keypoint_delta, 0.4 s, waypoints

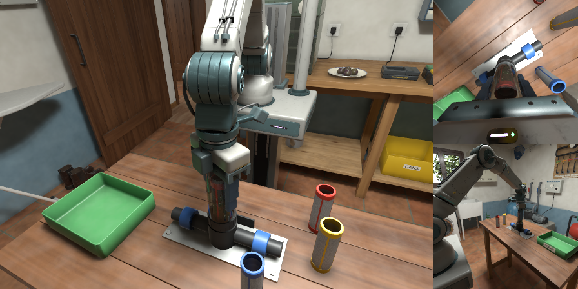R -9 325 342, -1 100 -1, 59 0 -80, 53. Base. Camera 457, -3 53 85, 100 5 0

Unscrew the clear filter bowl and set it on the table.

R500497500483500447522500558
